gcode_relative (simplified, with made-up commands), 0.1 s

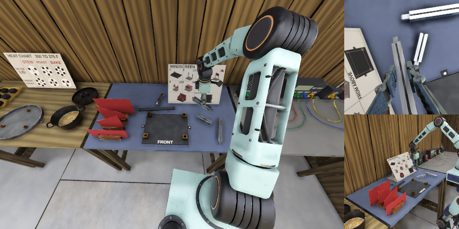R 558 49 119, -2 -16 -99, -100 -7 3, 23. Head 11 54. Camera -8 149 726, 58 11 -81, 19 -98 0

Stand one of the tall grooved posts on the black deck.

G91 G1 X-3.3 Y7.0 Z6.1 A3.7 B0.0 C0.2 S0.5
